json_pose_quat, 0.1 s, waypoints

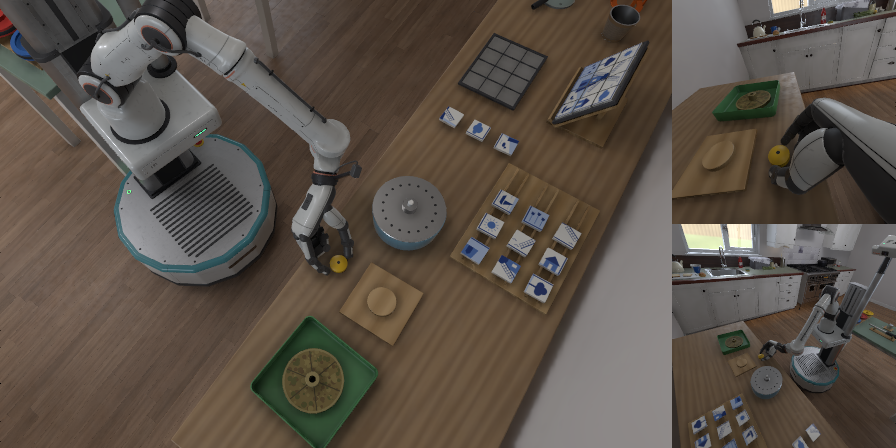R 753 126 28, 69 -7 -72, -9 -100 0, 27, tips 21 32 176, 22 101 178, 9 61 105, -14 57 93, -30 56 84. Camera 1050 -104 1092, -32 25 -91, 68 74 -3
{"arm": {"position": [0.753, 0.126, 0.028], "rotation": [0.018, 0.928, -0.042, 0.371], "gripper": 0.027, "thumb": [0.021, 0.032, 0.176], "index": [0.022, 0.101, 0.178], "middle": [0.009, 0.061, 0.105], "ring": [-0.014, 0.057, 0.093], "little": [-0.030, 0.056, 0.084]}}

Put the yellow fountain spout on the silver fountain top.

{"arm": {"position": [0.754, 0.126, 0.028], "rotation": [0.014, 0.927, -0.041, 0.373], "gripper": 0.029, "index": [0.021, 0.101, 0.178], "middle": [0.009, 0.062, 0.106], "little": [-0.030, 0.056, 0.083]}}
